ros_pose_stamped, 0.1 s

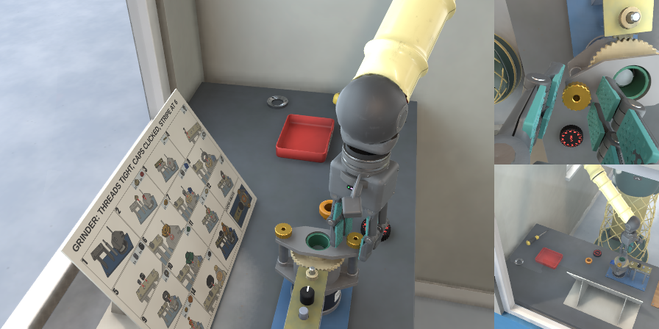R 763 29 172, 0 1 -100, 85 -53 0, 37. Base. Camera 845 585 760, 11 -77 -63, -99 -10 -5
pose: {position: {x: 0.7634, y: 0.0293, z: 0.1720}, orientation: {x: -0.876, y: -0.482, z: -0.002, w: 0.002}}
gripper: {position: 0.0370}
base: {forward: 0.0000, left: 0.0000, turn_left: 0.000}

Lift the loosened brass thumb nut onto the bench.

pose: {position: {x: 0.7630, y: 0.0294, z: 0.1723}, orientation: {x: -0.965, y: -0.264, z: 0.000, w: 0.003}}
